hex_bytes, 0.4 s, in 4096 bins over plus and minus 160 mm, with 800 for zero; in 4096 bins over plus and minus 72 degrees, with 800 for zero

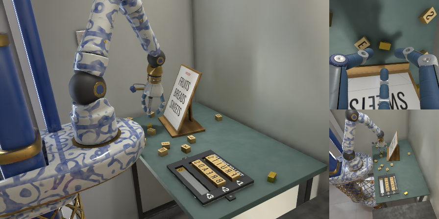R -96 433 1091, -19 97 12, 21 -8 97, 44, tips 0 -30 146, 26 15 146, -26 16 147. Base. Camera 523, -3 36 93, 100 8 0

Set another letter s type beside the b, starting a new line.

9B6CDF99A7CC870756B13800800800800800800800800800800800800
